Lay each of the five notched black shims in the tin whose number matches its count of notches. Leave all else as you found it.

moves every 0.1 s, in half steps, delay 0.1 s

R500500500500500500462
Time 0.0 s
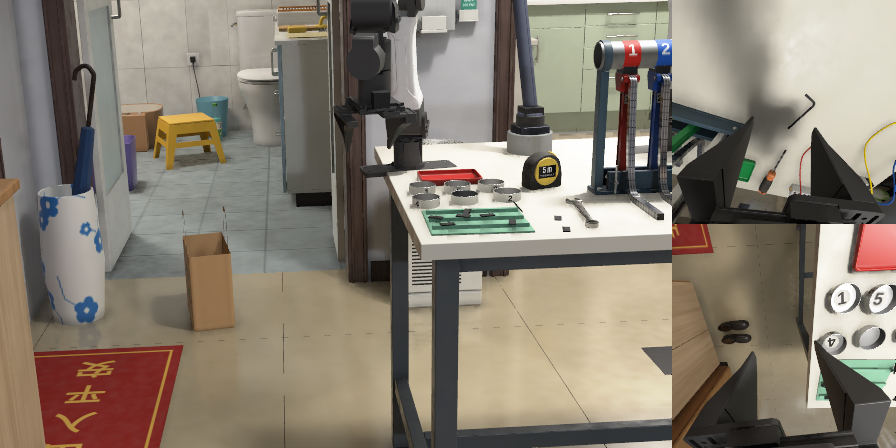C516 R513589668501600502598499520075 L714583714499600501598501521075

R506504491498504500500
R517508477492510500500
R528514461487520502500
R539520446484526501500
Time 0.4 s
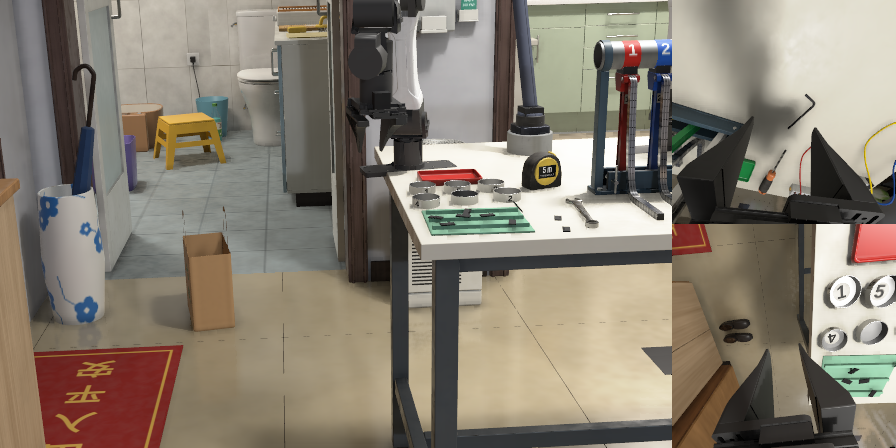C516 R515590665501600498599500516037 L713583713499600501598501521075

R542522439480532500500
R543522435477534502500
R545520433477534504500
R545522433479534504500
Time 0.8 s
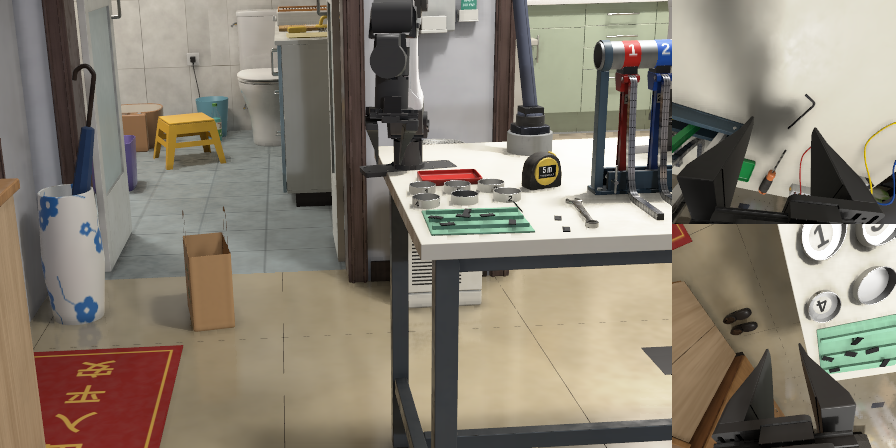C516 R523593653497599484600502494037 L714583714499600501598501521075

R547522434479534502500
R545522435479534502500
R545524435477534502500
R545528433477532504500
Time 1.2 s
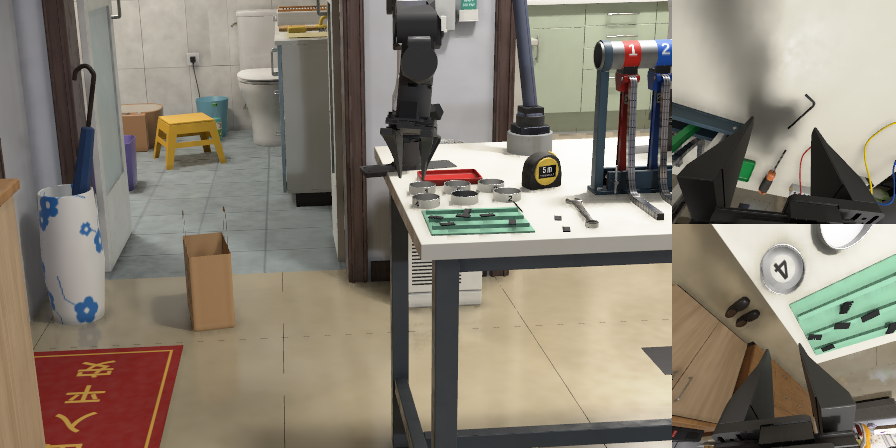C516 R532597640491595470596500471037 L713583714499600501598501521075

R539536442481528503500
R528540459487522502500
R517534477492516500500
R508522489
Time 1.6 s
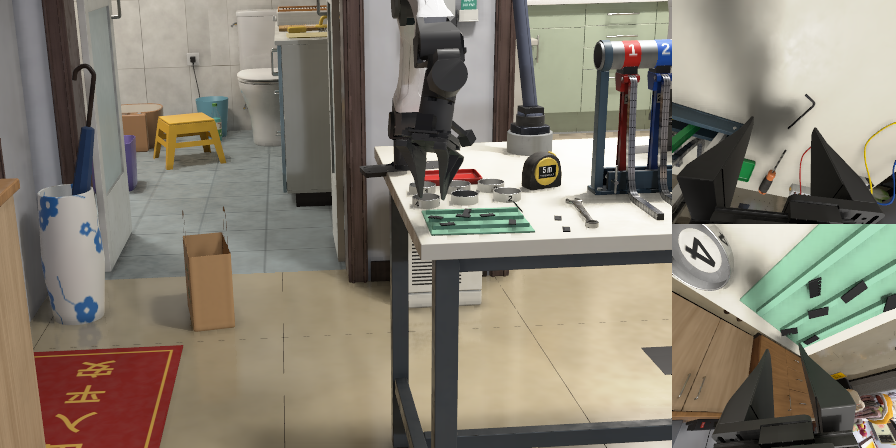C516 R539603630484591461589497455037 L713583714499600501598501521075

R505514497500502502500
hold
hold
hold
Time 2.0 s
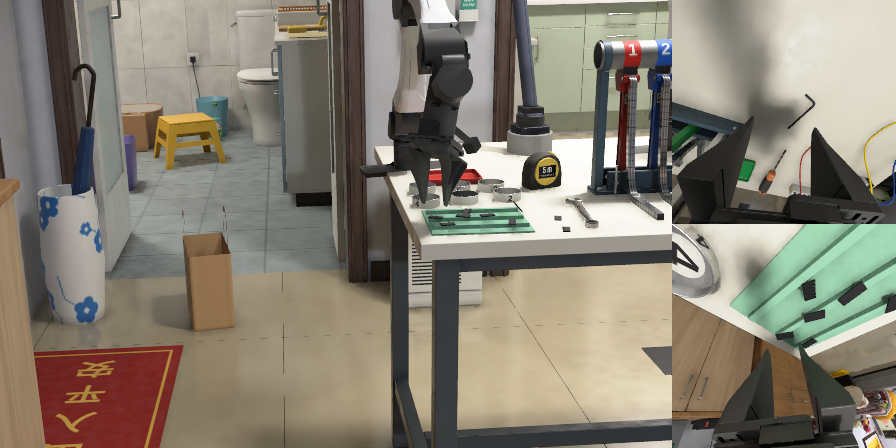C516 R540605629482590460588497453037 L713583714499600501598501521075

R502516498500498500500
R505524497500496498500
R505528497
R507526497502496500500
R504522499
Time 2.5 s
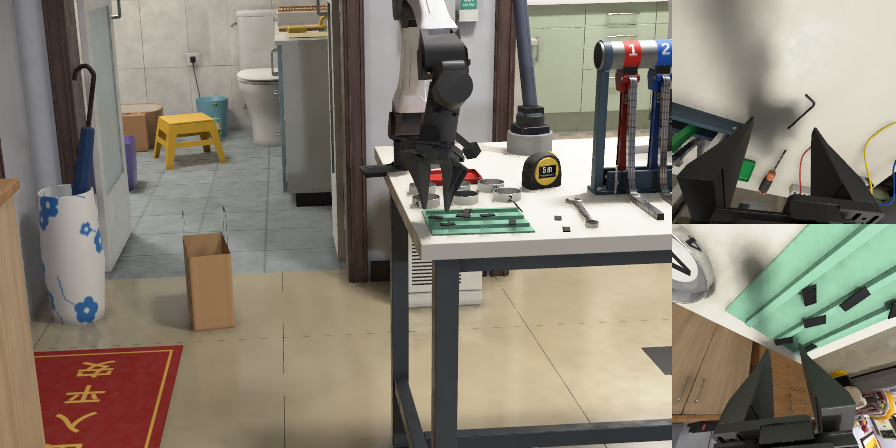C516 R540607629484590460589496454037 L713583714499600501598501521075

R502518498
R502514500
R502512500
hold
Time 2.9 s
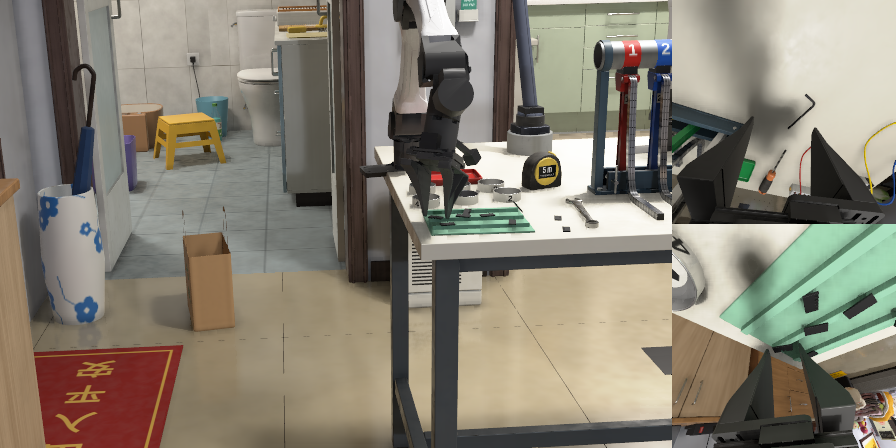C516 R540610628484590460589496455037 L713583714499600501598501521075

hold
hold
R504508503500498500483
hold
R502506502
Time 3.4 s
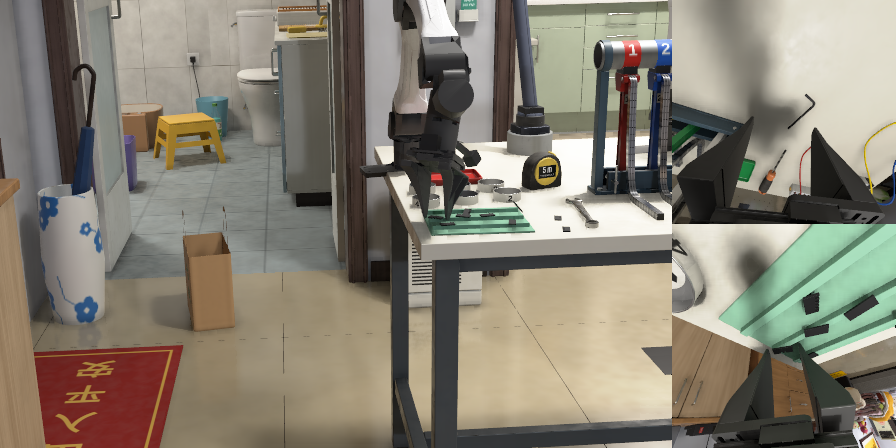C516 R540610628484590460589496455028 L713583713499600501598501521075

hold
R506506503502498498500
hold
hold
R506504503502498498517
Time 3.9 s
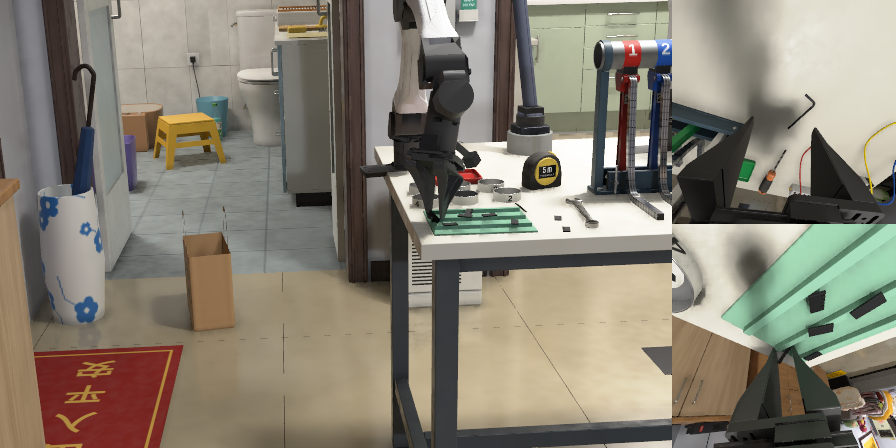C516 R540611628483590460589496455020 L713583714499600501598501521075

hold
hold
hold
R502496500500500498500
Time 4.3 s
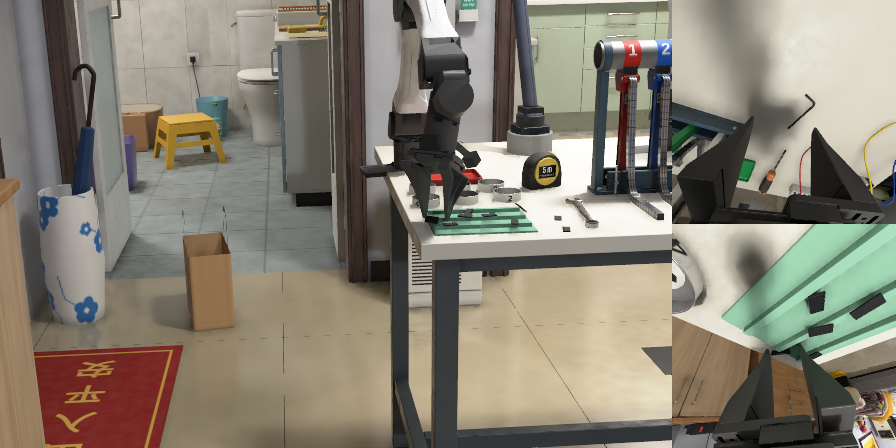C516 R540611628483590460589496455037 L713583714499600501598501521075

R500478498498500500500
R503464496
R499458496498500498500
R501462496
R500474498498502498500
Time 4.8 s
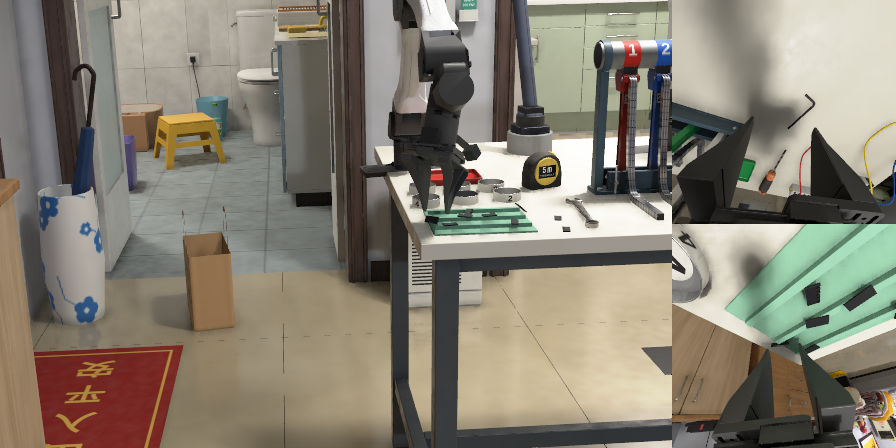C516 R540606628483590460589496455037 L713583713499600501598501521075

hold
hold
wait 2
R496500497505506497500
R494508499510510492500
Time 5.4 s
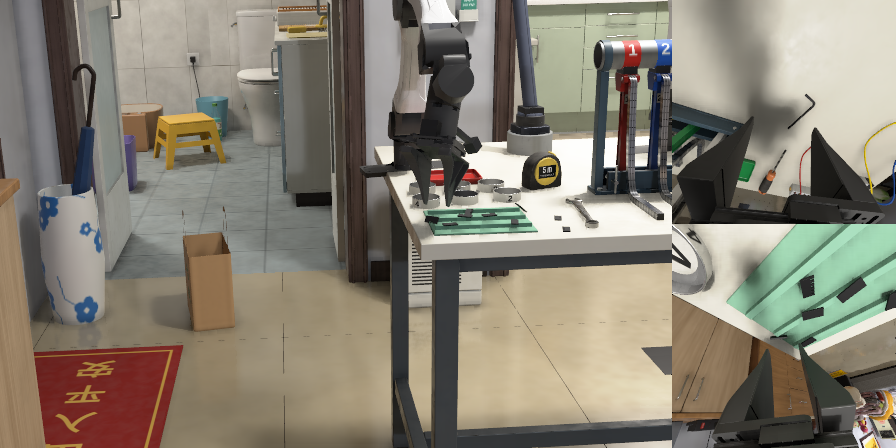C516 R540604628484590460589496454037 L713583713499600501598501521075

R492514499514514490500
R494520501516516489500
R496522501516514491500
R496524501514512490500
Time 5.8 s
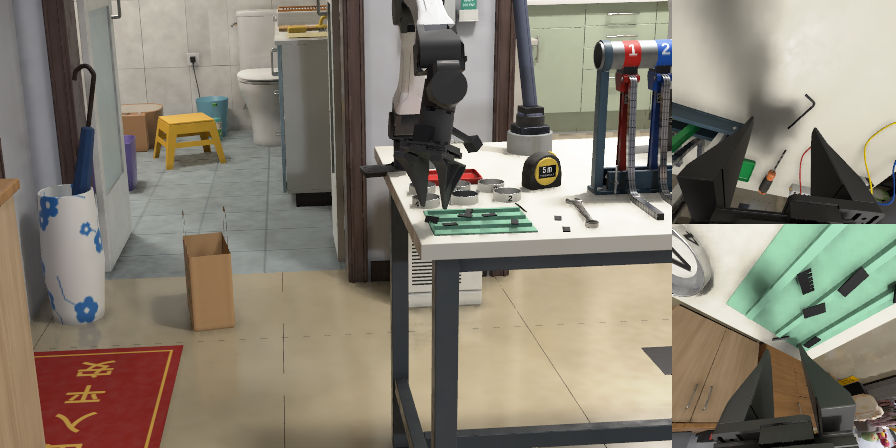C516 R538606627486594468584495447037 L714583714499600501598501521075

R496522499509508494500
R498520498505506495500
R500514498
R500508498
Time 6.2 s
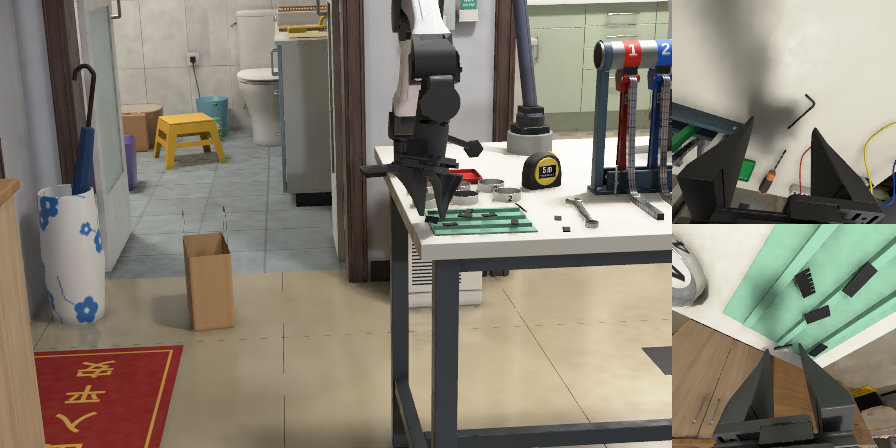C516 R538610627488596475581495442037 L713583714499600501598501521075

hold
hold
R498506498500500498483
hold
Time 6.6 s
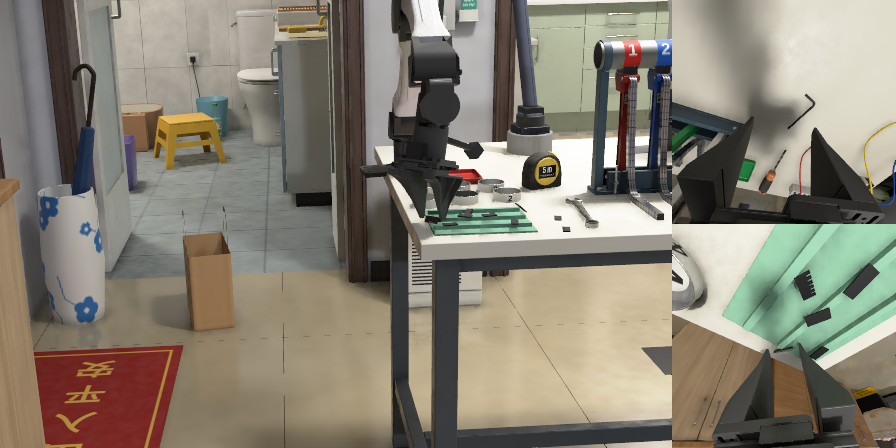C516 R538611628488596476581495441033 L713583713499600501598501521075

R500506498
R500506498500500500494
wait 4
R500488498
R502468498498500500500
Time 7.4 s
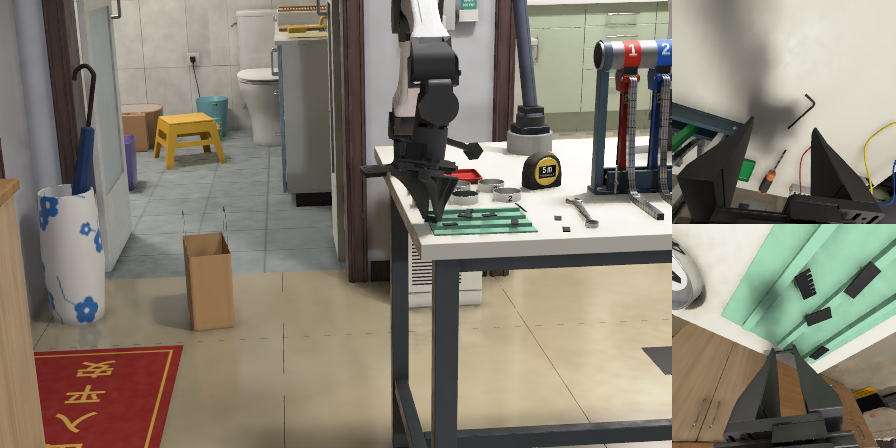C516 R538611627488596475581495441023 L713583713499600501598501521075

R509450506496496501500
R523442521496490501500
R547446544493482503500
R565466563491474504500
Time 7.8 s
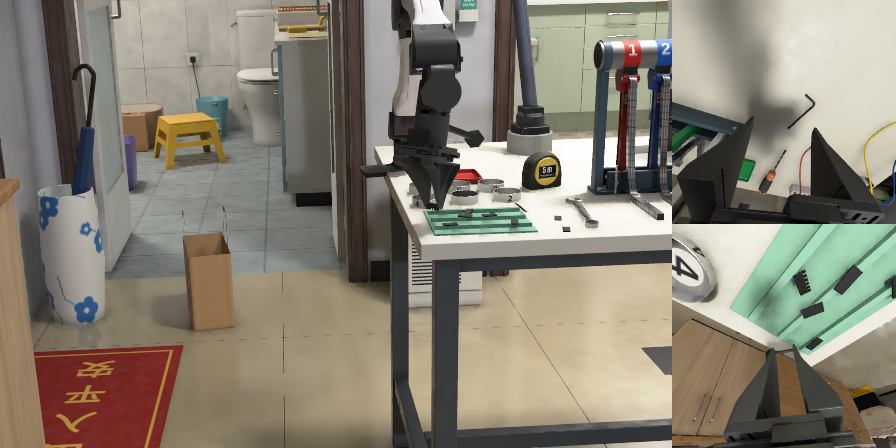C516 R540604629489596474583495444023 L713583714499600501598501521075

R575486577491470506500
R577496578491468506500
R578498580491468506500
R582498583489468504500
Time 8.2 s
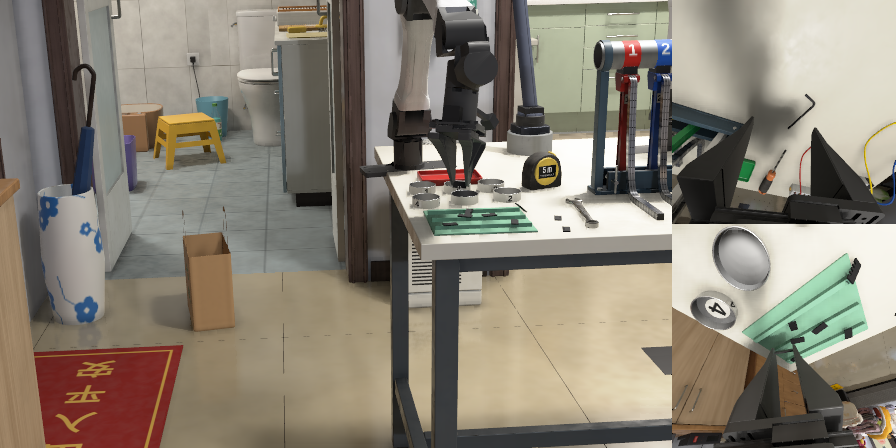C516 R554599642492594467592494461023 L713583714499600501598501521075

R582498583489470504500
R576502580489470504500
R561512563491476504500
R542520547495482505500
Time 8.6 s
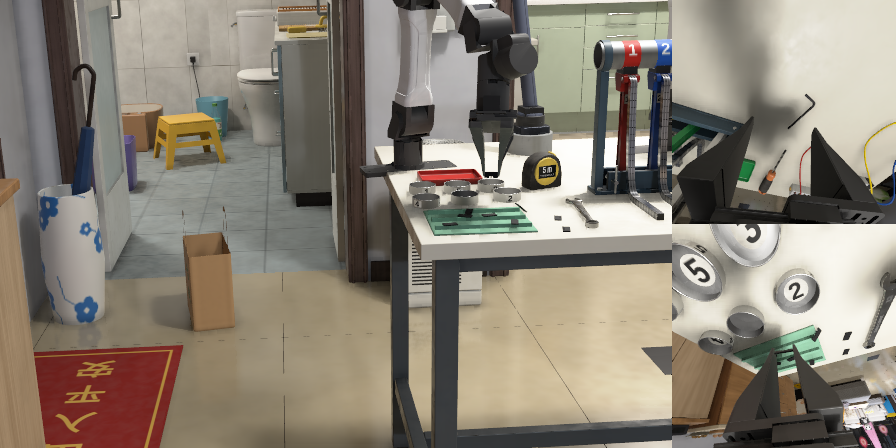C516 R571599658497591459598495482023 L713583713499600501598501521075

R525518527
R510510510
hold
R500500498
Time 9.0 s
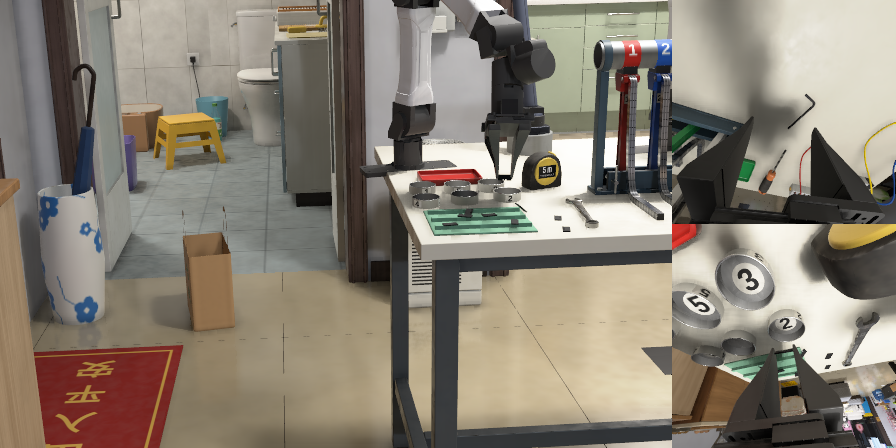C516 R576603665499591458599497490023 L713583713499600501598501521075

R500500500498500500500
hold
hold
hold
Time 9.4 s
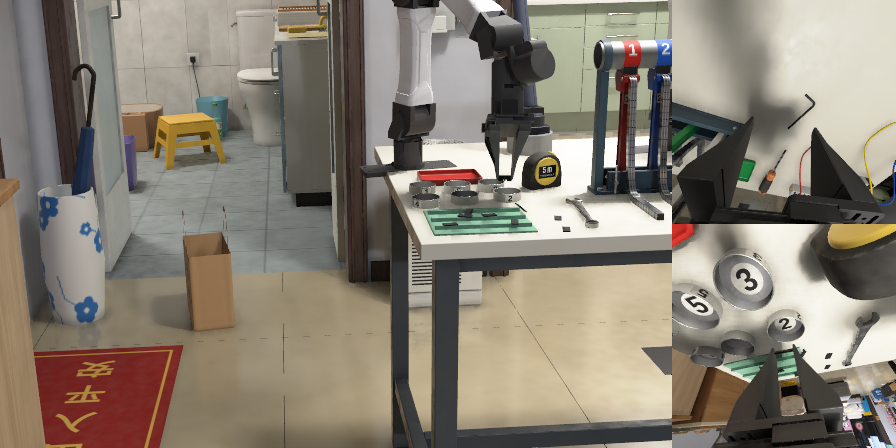C516 R577603665499591458599497490023 L713583713499600501598501521075

R504512501500500498500
R507526503
R509536504500498498500
R506538503
R504534503500500498500
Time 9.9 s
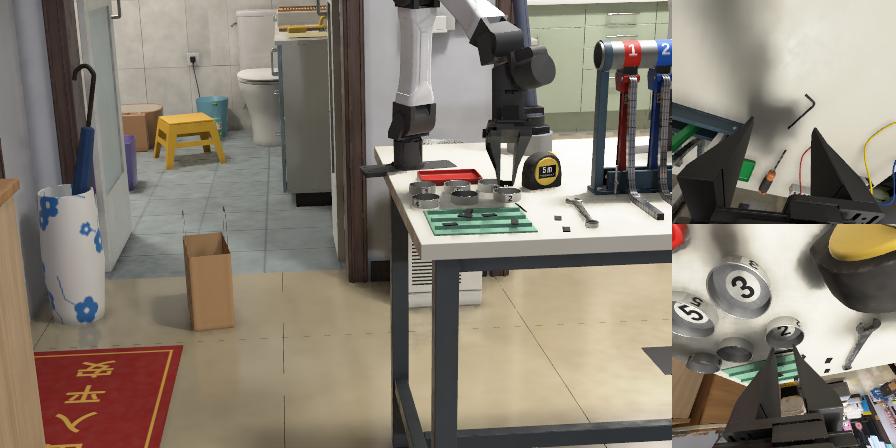C516 R578607665500591458599495491023 L713583713499600501598501521075

R502526502
R502516502
R504512503
hold
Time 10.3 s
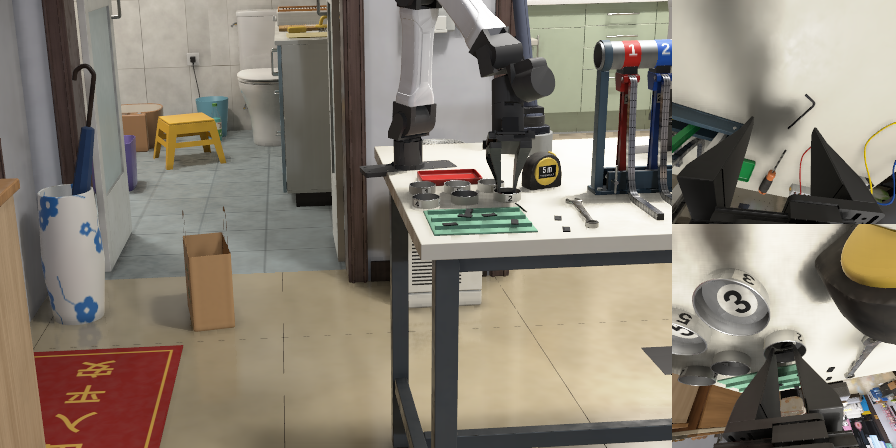C516 R578611665501591457599495491023 L713583713499600501598501521075

hold
hold
R502504502502500500510
R502504502502500500507
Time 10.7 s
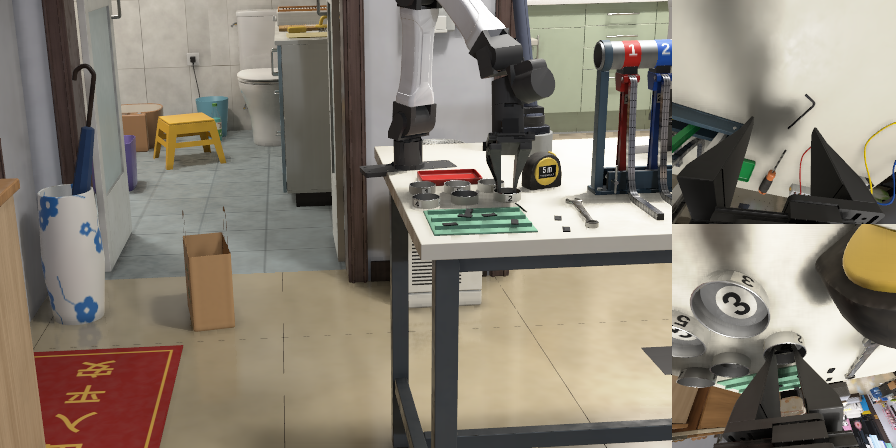C516 R578612665501590457599495491023 L713583713499600501598501521075

R502504502
hold
R502494500500500498500
R502476498498500498500
R503458493
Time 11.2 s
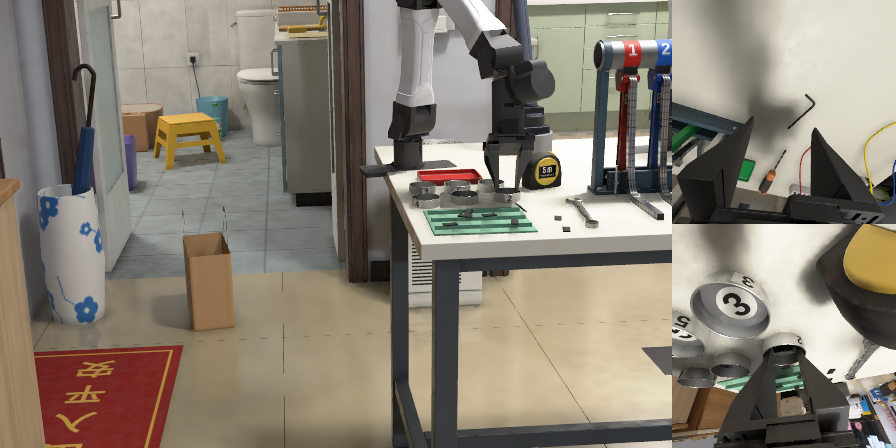C516 R578612665501591458599495490030 L713583713499600501598501521075

R505442485500502498500
R515444464504504499500
R528452438511508498500
R538472416515510499500
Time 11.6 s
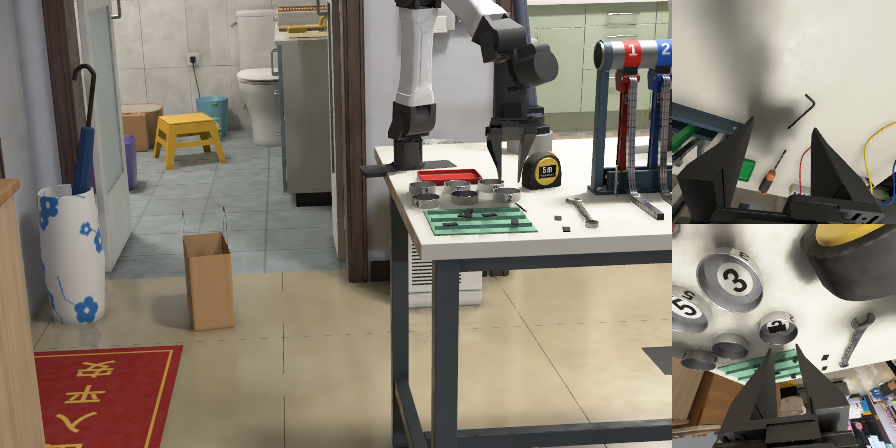C516 R579603662501591458599495489030 L713583713499600501598501521075

R542492406517510497500
R542508406519510497500
R544518409519510497500
R537530424516508499500
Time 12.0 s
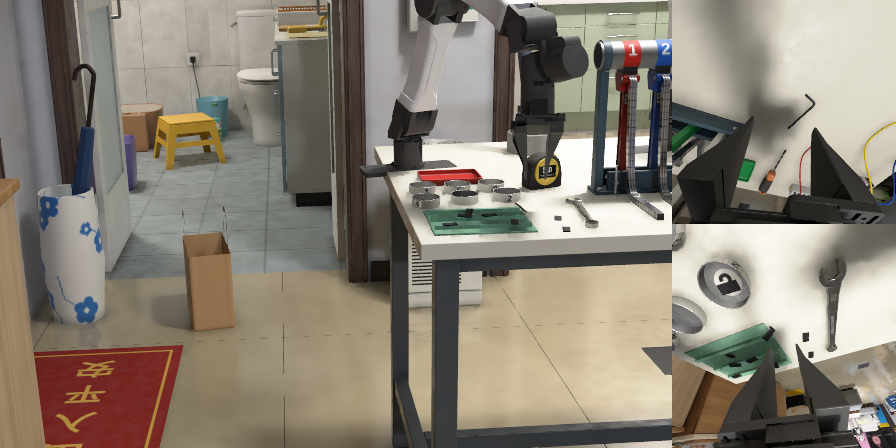C516 R587599644500594467598494483030 L714583714499600501598501521075

R524542448512506500500
R509542473
R504528491506502501500
R500514498
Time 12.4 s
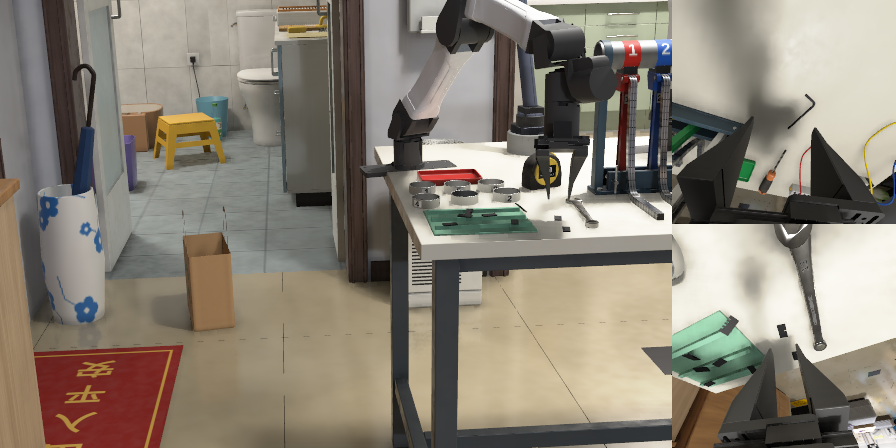C516 R593605632500596473598494479030 L714583714499600501598501521075

hold
hold
hold
R500516502502500498495
R500526502
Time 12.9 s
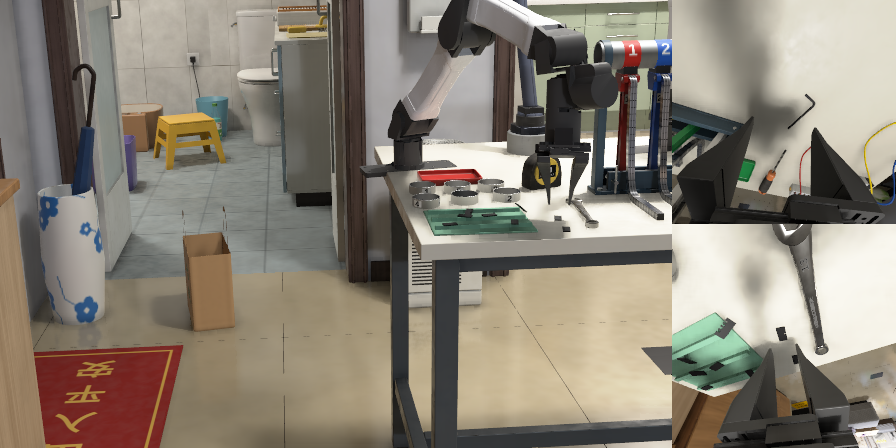C516 R593607632499597474597495478030 L713583713499600501598501521075

R497534504
R497532504
R498528502
R500522500
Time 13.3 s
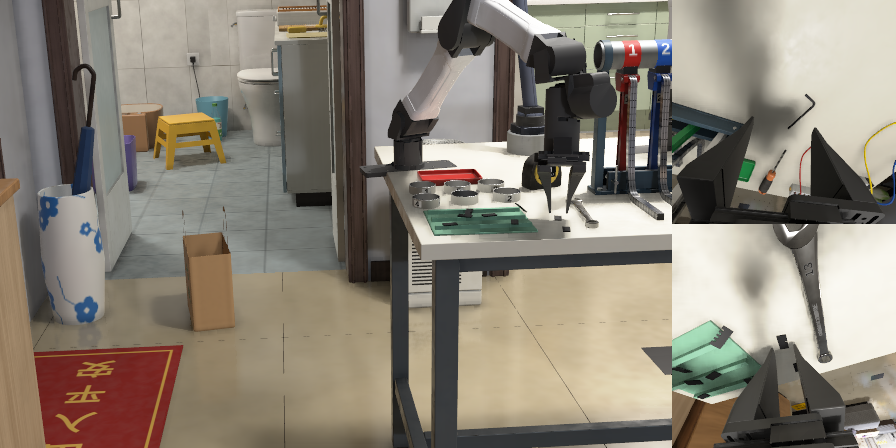C516 R593611632500597474597495478025 L713583713499600501598501521075

R500516500
hold
hold
R500514500502500498484
R500516500
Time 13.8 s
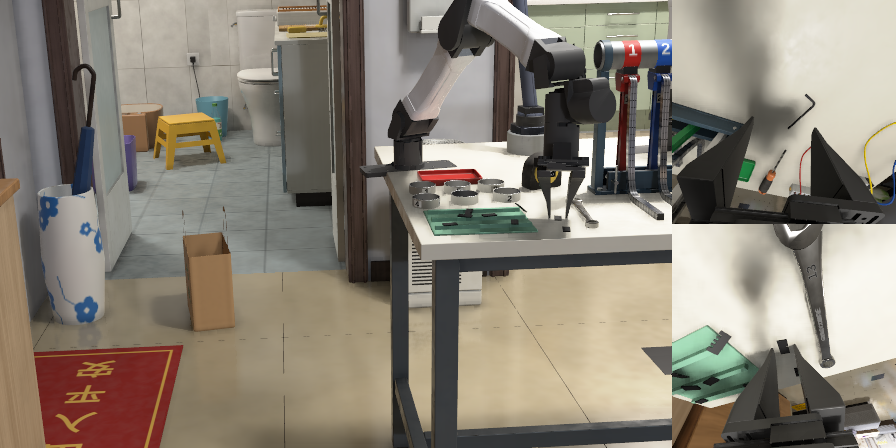C516 R593613632500597474597495478025 L713583713499600501598501521075

hold
R502514500500500500497
hold
R498516500502502498497
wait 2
R502490498500500500500
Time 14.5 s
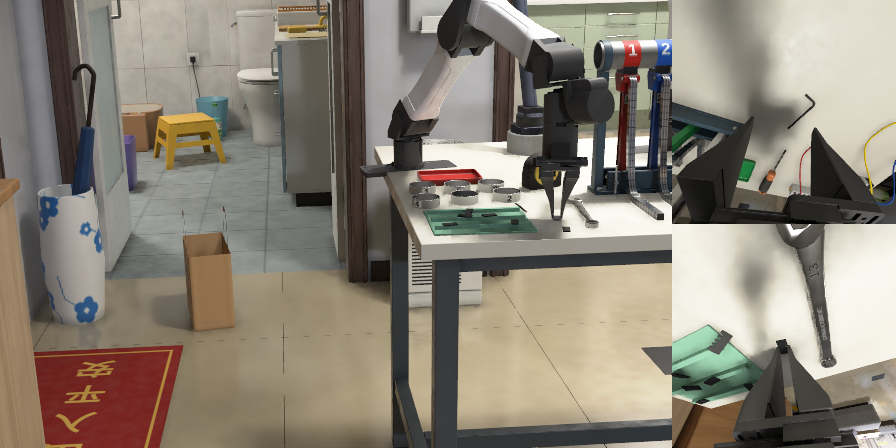C516 R592613632500597475597494478011 L713583713499600501598501521075

R500466498498500500500
R494446501498502498500
R488436510
R468438529498500498500
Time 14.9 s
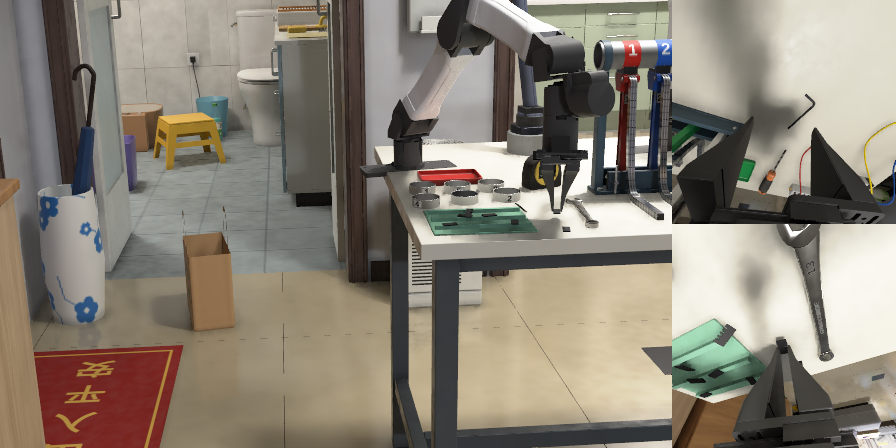C516 R592608632500597475597495478011 L713583713499600501598501521075

R446450549498500498500
R428470568502500498500
R423488575
R420500576502498498500
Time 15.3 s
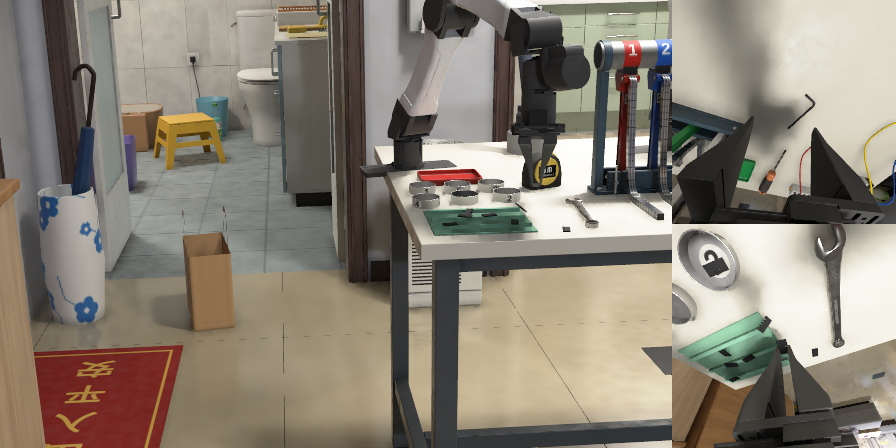C516 R583599641500597475597494478011 L714583714499600501598501521075

R418502578502498498500
R416500578502498498500
R416500580
R418500580502500498500
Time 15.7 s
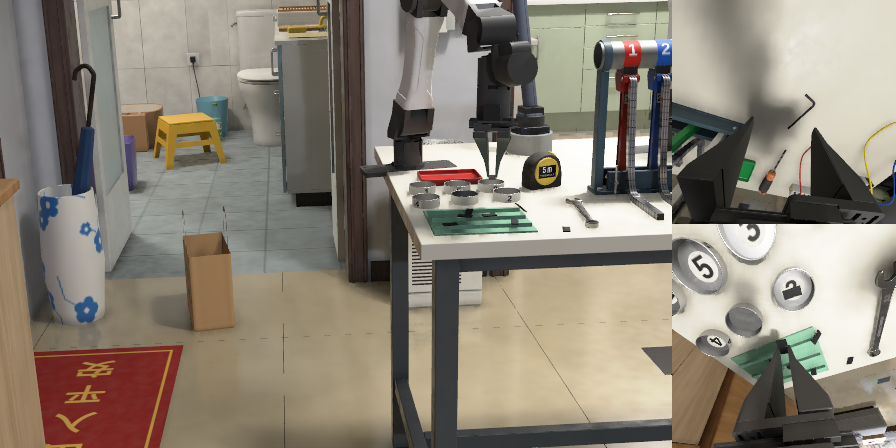C516 R566599656500597477597494478011 L713583713499600501598501521075

R420500580
R418502580502498500500
R422504579504498501500
R437512563
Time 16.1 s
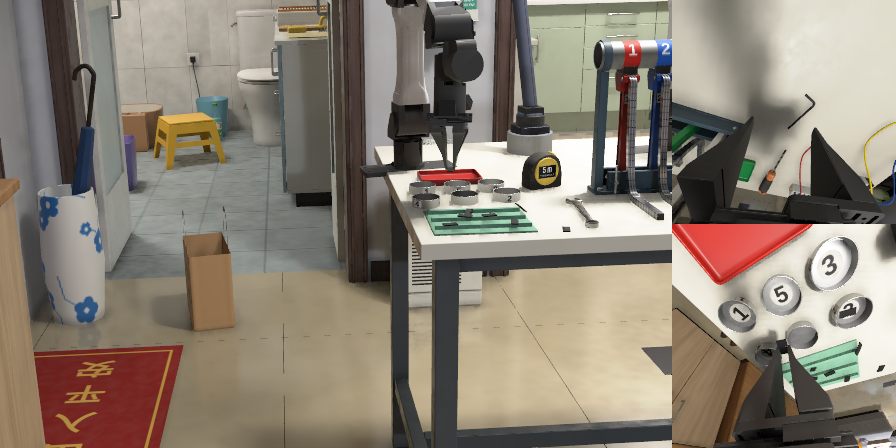C516 R549599671500598479598495478011 L713583713499600501598501521075

R456520547
R477520526
R490512510
hold
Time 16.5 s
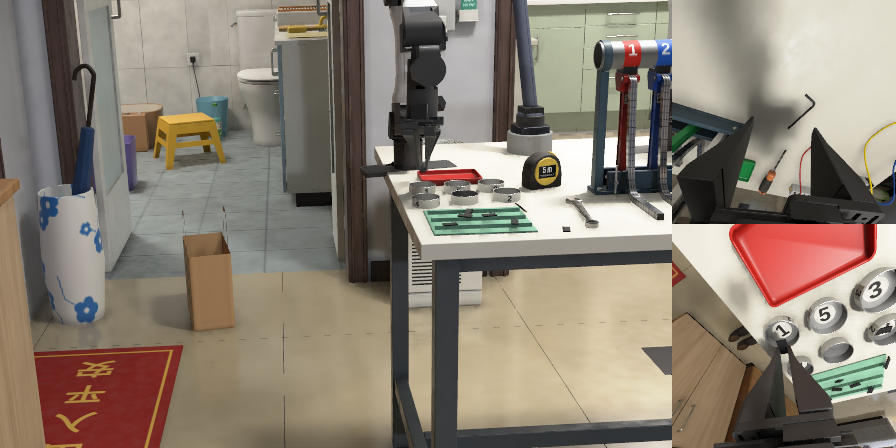C516 R539602681500598481598496479011 L713583713499600501598501521075

hold
hold
R502514500
R502528500500502498500
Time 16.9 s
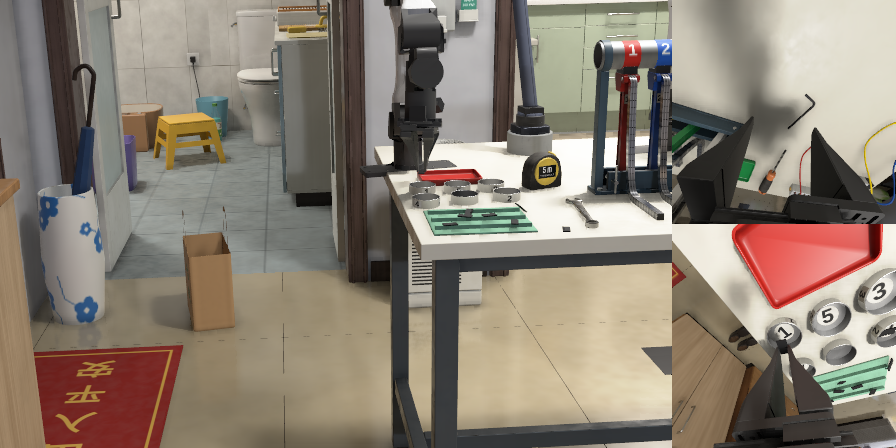C516 R539603681500598481598496479011 L713583714499600501598501521075

R500536500
R502538498
R502534500
R500526502
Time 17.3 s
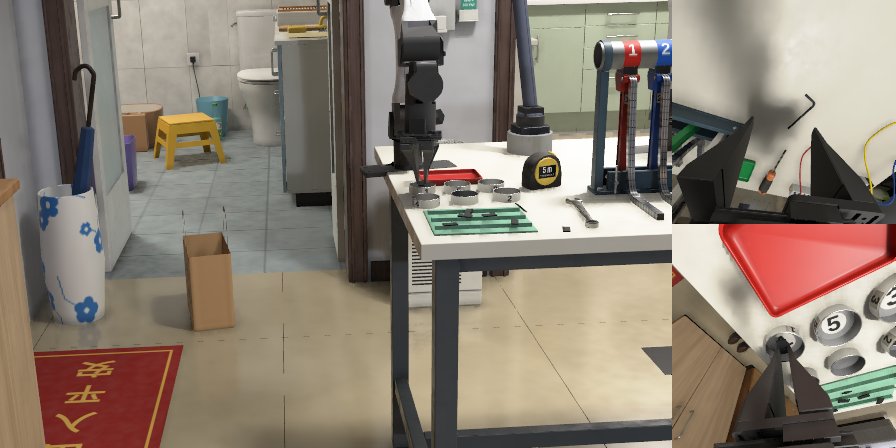C516 R539610681500598481597496478011 L713583713499600501598501521075

R502518500
R502510500
hold
hold
R502506502500500498509
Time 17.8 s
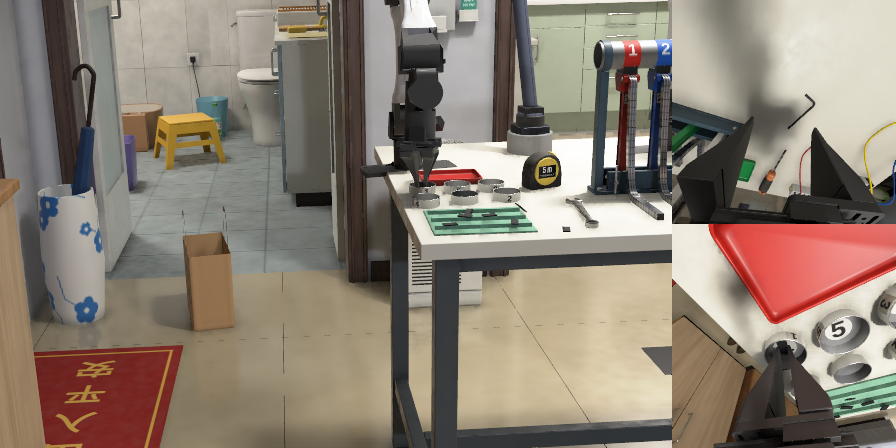C516 R539612681500598481597496478011 L713583713499600501598501521075

hold
R502504502
hold
R500494500
R501476496498500500500
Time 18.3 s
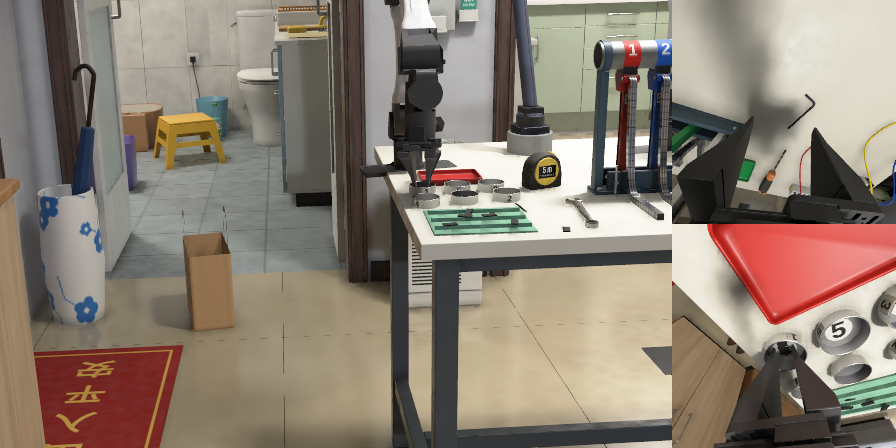C516 R539612681500598481597496478020 L713583713499600501598501521075

R504456491496500499500
R505442483
R511444463
R522458437498502502500
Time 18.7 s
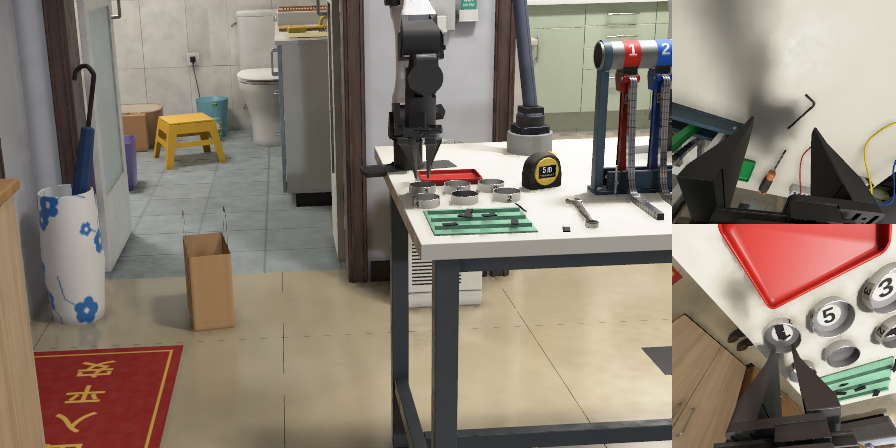C516 R540604679500598480597495478020 L713583713499600501598501521075

R531474414498502502500
R533488400496502501500
R534494397496502501500
R535500401495502503500
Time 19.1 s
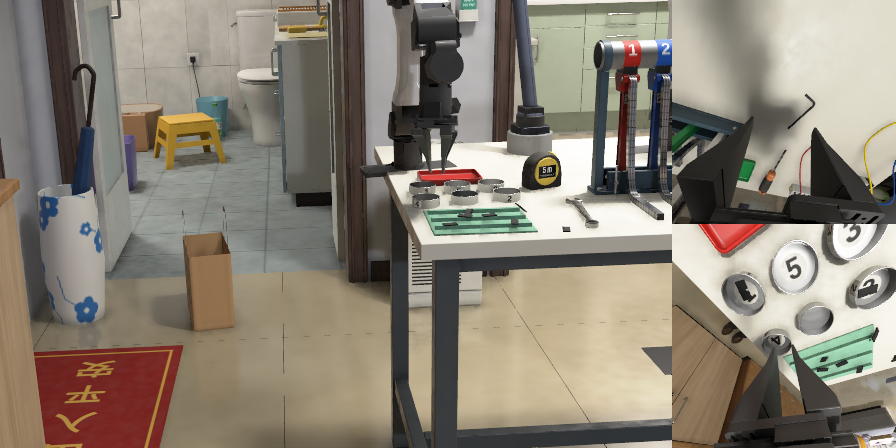C516 R545599662499597476597495477020 L713583713499600501598501521075

R537504401
R537512401496502501500
R531524414
R521536445500502502500
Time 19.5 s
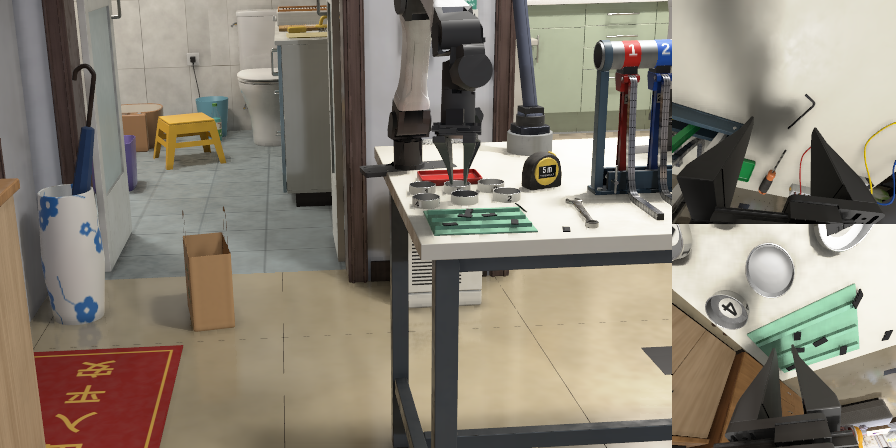C516 R553601642498596473597495476020 L713583713499600501598501521075

R513534472
R507522487
R504510491
R501504492
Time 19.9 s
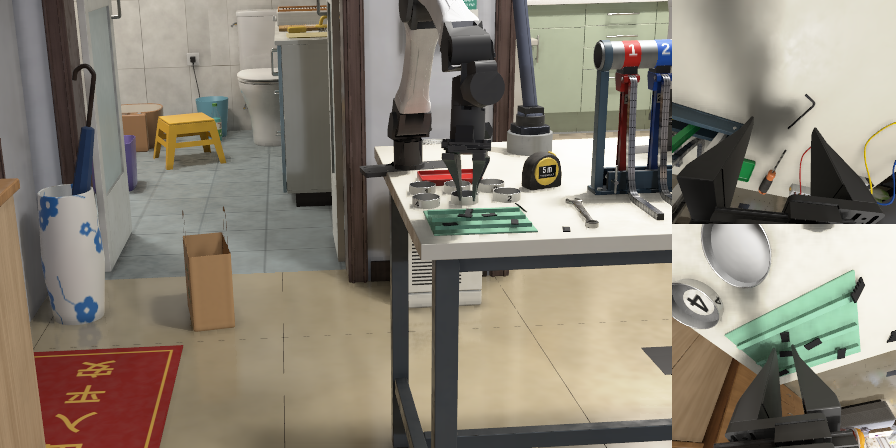C516 R555606637498596474597496475020 L713583713499600501598501521075

hold
hold
R503512496500500502505
R501524496
R500530498
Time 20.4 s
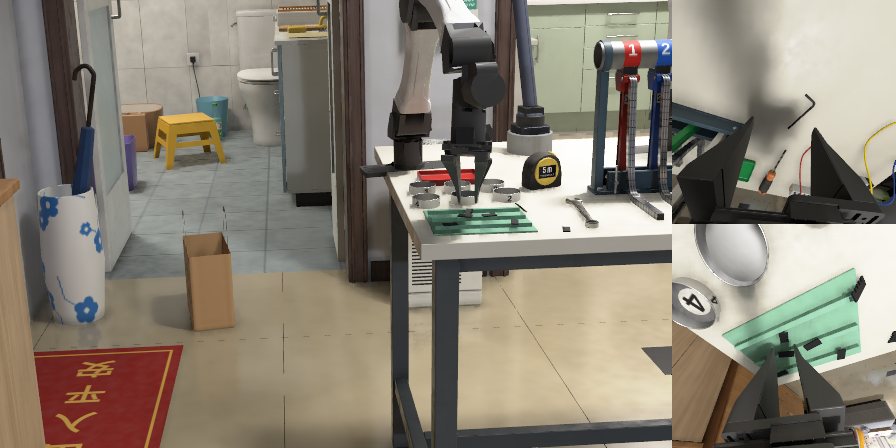C516 R555607637497596473597496475025 L713583713499600501598501521075

R502530500500498500500
R500526500
R500520500
R502514500
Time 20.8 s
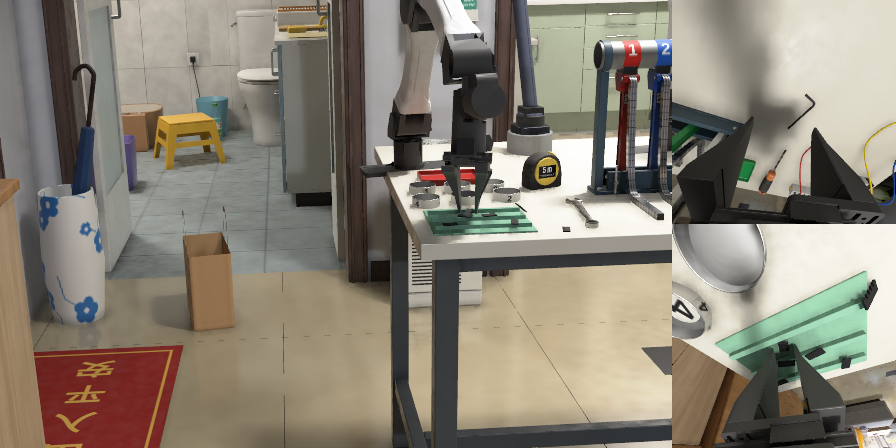C516 R555611636498596473597496476025 L713583713499600501598501521075

R500510502
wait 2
R500512502502500500484
hold
R504512503
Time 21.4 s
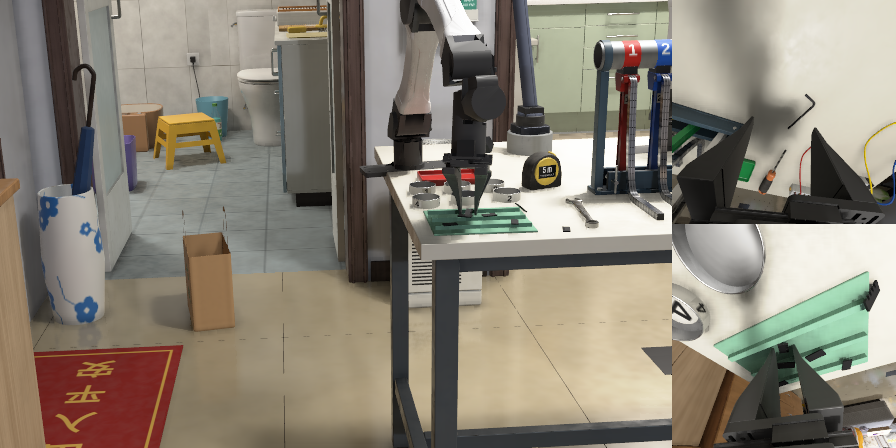C516 R555612636497596473597496475012 L713583713499600501598501521075

R502512502500500500497
R500512502500500500497
R502514502502498500497
R502514502502500500497
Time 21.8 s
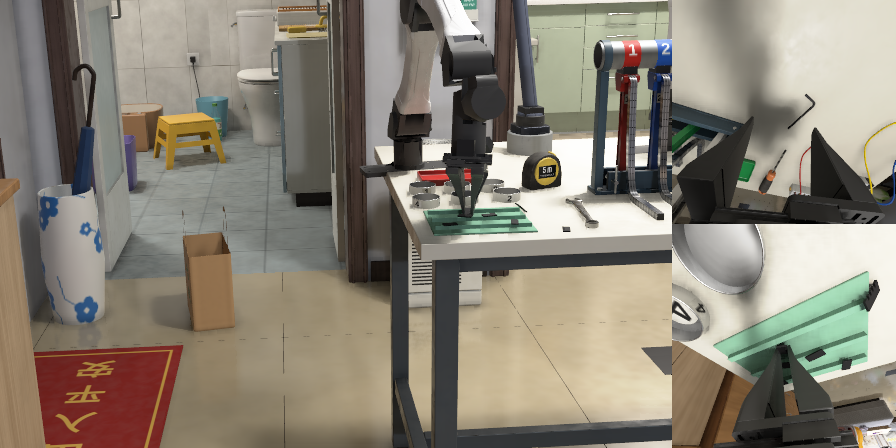C516 R555612636497596472597495475011 L713583713499600501598501521075

R502512502502500500497
R500514502502500500497
R502514502502500500497
R502512502502500500497
R502514502502500500497
R500514502502500500497
R500500500500500500497
R504478499498500500497
R504456501498500500497
R501436504496500499497
R502434523496500499497
R501448557498500500497
